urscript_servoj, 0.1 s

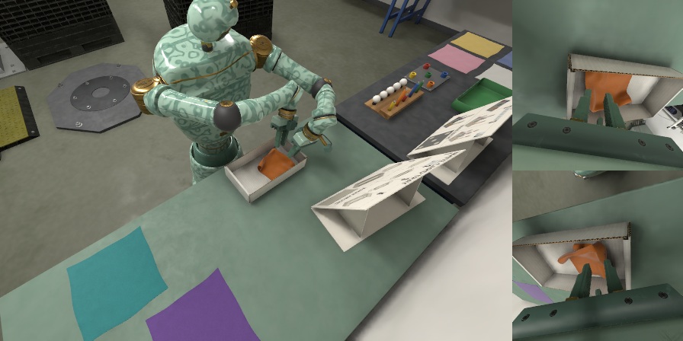R joints 111 -22 -100 78 133 -125 140, 420 115 79, 22 -34 -92, 1 94 -34, 24. L joints 78 34 -57 98 136 -125 -78, 493 118 80, -23 -32 -92, 0 -94 33, 24. Torso joints 214. Base. Camera 869 -365 818, -45 35 -82, 61 79 0
servoj([1.9345, -0.3766, -1.7483, 1.3566, 2.3259, -2.1847, 2.4480]) # right
rq_move(199) # right
servoj([1.3583, 0.5854, -0.9980, 1.7117, 2.3741, -2.1839, -1.3577]) # left
rq_move(200) # left
set_torso([0.214])
set_base([0.000, 0.000, 0.0000])

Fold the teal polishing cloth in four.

servoj([1.9672, -0.3243, -1.7013, 1.4259, 2.3333, -2.1746, 2.4637]) # right
rq_move(188) # right
servoj([1.4483, 0.5640, -1.0538, 1.6908, 2.4344, -2.2226, -1.2909]) # left
rq_move(186) # left
set_torso([0.215])
set_base([0.000, 0.000, 0.0002])
